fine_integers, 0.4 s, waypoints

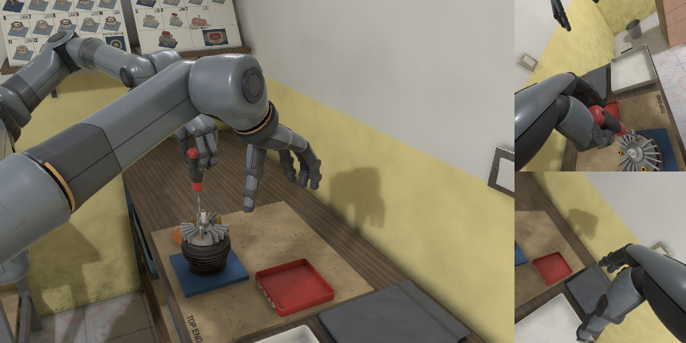R 514 -336 418, 0 1 -100, 94 35 1, 96, tips 17 -13 122, 29 106 123, 6 107 125, -18 107 121. L 487 -18 350, 0 1 -100, -36 93 1, 40, tips 17 -19 124, 26 -75 125, 6 -75 125, -13 -40 67. Base. Camera 223 -862 738, 40 81 -43, 89 -45 -2
51375,-33605,41821,-17878,-25816,-118,9600,1691,-1277,12192,2906,10600,12348,560,10705,12460,-1798,10687,12106,48716,-1754,34979,-5702,30849,123,3981,1690,-1864,12356,2610,-7514,12501,560,-7475,12476,-1311,-4035,6679,0,0,0

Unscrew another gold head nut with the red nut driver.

51455,-33509,41760,-17872,-25815,-95,9600,1682,-1267,12194,2905,10594,12350,560,10698,12462,-1797,10677,12109,48777,-1686,34897,8132,30374,34,2397,1692,-2838,12356,2505,-6867,12501,560,-6734,12478,-1315,-4035,6690,4,-3,1
